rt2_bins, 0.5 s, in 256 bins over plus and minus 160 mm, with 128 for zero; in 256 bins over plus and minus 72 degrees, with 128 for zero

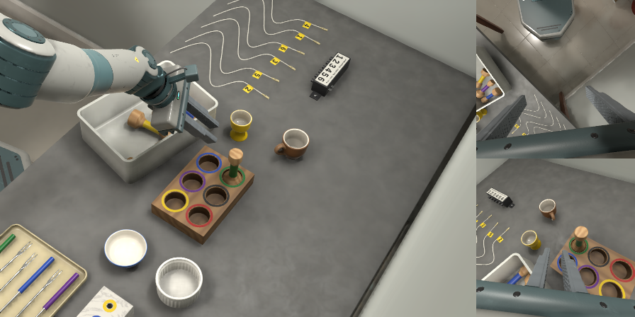R 640 -494 123, 59 -9 -80, -45 -86 -23, 25. L 585 6 321, 0 0 -100, 0 100 0, 128. Camera 271 -1283 1182, 30 53 -80, 92 -38 9

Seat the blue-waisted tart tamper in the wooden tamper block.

0 131 162 128 153 159 115 206 128 128 128 128 128 128 0
